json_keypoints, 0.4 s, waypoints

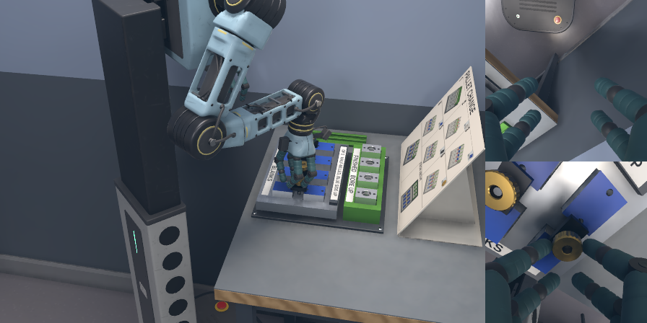R 187 -210 51, -14 0 -99, -3 -100 1, 27, tips 19 -21 131, 19 22 131, -19 13 129, -19 -14 129. L 241 182 104, 0 0 -100, -7 100 0, 52, tips 19 34 131, 19 -34 131, -19 -34 131, -19 34 131. Base. Camera -548 -1219 922, 42 72 -55, 85 -52 -3
{"right": {"points": [203.2, -210.0, 170.3, 187.6, -186.6, 51.3, 186.2, -233.6, 51.6], "thumb": [18.8, -20.9, 131.1], "index": [18.6, 22.4, 131.0], "middle": [-18.6, 13.3, 128.9], "ring": [-18.6, -14.1, 128.8]}, "left": {"points": [241.3, 182.4, 224.3, 238.6, 218.1, 104.3, 243.9, 146.7, 104.3], "thumb": [18.7, 33.9, 131.4], "index": [18.6, -34.0, 131.0], "middle": [-18.6, -33.8, 131.1], "ring": [-18.6, 33.7, 131.0]}, "base": [0.0, 0.0, 0.000]}

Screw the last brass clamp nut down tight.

{"right": {"points": [204.0, -212.2, 170.2, 172.3, -213.0, 51.3, 219.0, -240.5, 51.4], "thumb": [18.9, -24.8, 130.7], "index": [18.6, 25.1, 130.8], "middle": [-18.6, 24.5, 130.7], "ring": [-18.6, -23.8, 130.5]}, "left": {"points": [241.8, 181.8, 224.2, 238.9, 217.5, 104.2, 244.2, 146.2, 104.2], "index": [18.6, -33.8, 131.0], "middle": [-18.6, -34.1, 131.2], "ring": [-18.6, 34.0, 131.0]}, "base": [0.0, 0.1, 0.000]}
